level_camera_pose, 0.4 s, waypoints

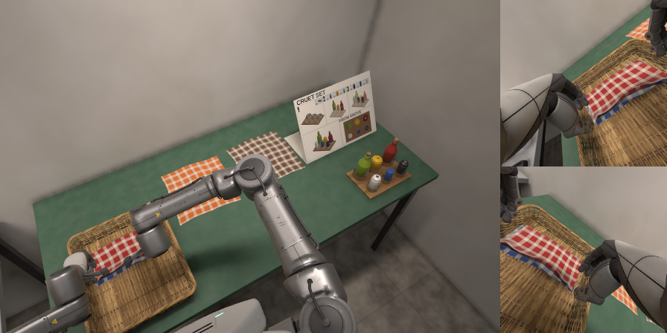R -345 1029 496, -1 100 2, -50 -2 87, 33, tips 15 26 134, 25 76 135, 7 76 135, -12 77 131. L -521 1029 396, -1 100 2, 50 2 -87, 34, tips 14 -26 134, 25 -75 135, 6 -76 135, -11 -76 131. Base. Camera 1165, -1 78 63, 100 1 0
R414757374499600502450498587033t500500500i500500500m500500500r500500500 L370757349499600502550502413034t500500500i500500500m500500500r500500500 B500500500

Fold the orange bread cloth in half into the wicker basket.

R413753375500600501450499587034i500500499 L369753350500600500550500413033t501500500i500501500m500501500r500501500
